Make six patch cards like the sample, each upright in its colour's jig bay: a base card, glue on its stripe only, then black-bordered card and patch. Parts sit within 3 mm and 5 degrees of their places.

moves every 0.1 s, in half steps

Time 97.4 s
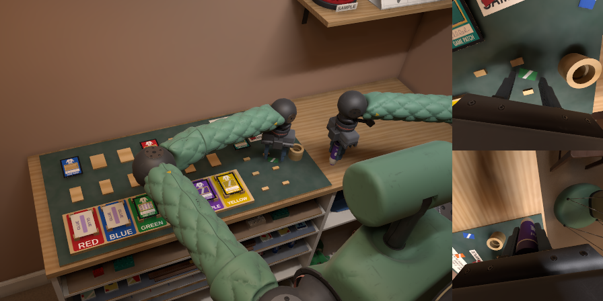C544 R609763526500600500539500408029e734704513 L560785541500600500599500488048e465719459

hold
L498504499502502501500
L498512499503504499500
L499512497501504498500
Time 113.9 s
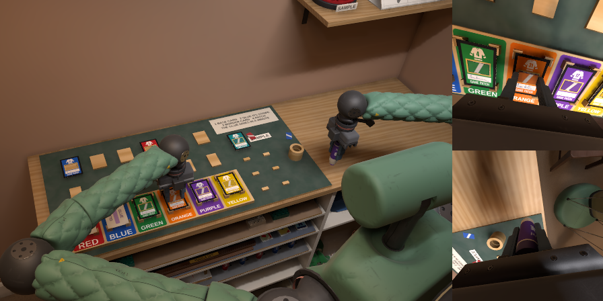C544 R609763527500600500539500408029e734704513 L475782487500600500592500538038e409715380

hold
hold
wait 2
L500494500
L500492500500500500485
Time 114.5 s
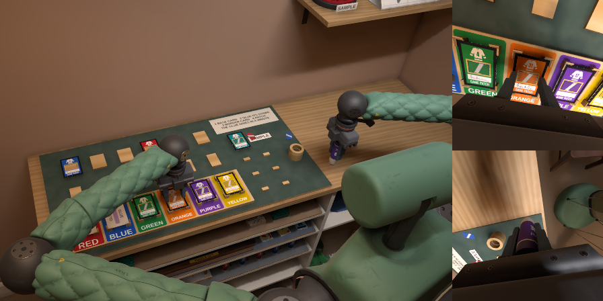C544 R609763527500600500539500408029e734704513 L476781487500600500592500538045e409715380

L499492497
L499494497
hold
hold
L501502498
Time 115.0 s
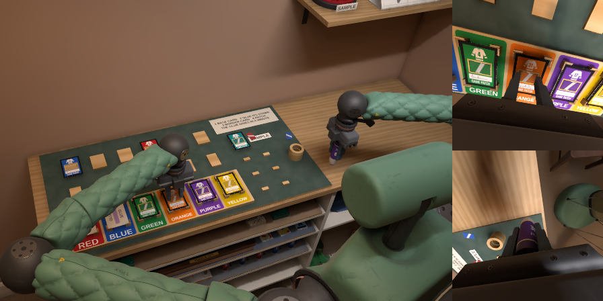C544 R609763527500600500539500408029e734704513 L475781487500600500592500538030e409715380

L501504498
L499506497
L499504497
hold
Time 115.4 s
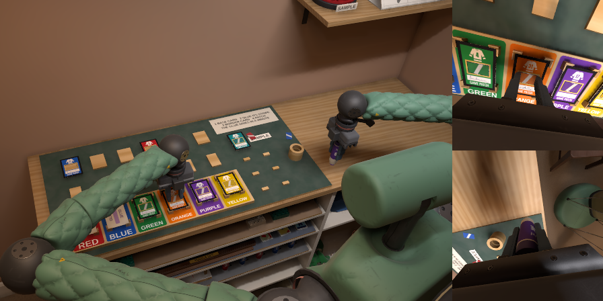C544 R609763526500600500539500408029e734704513 L475782487500600500592500538030e409715380

hold
L499490497
L497480501
L489472526
L477470553500500500540
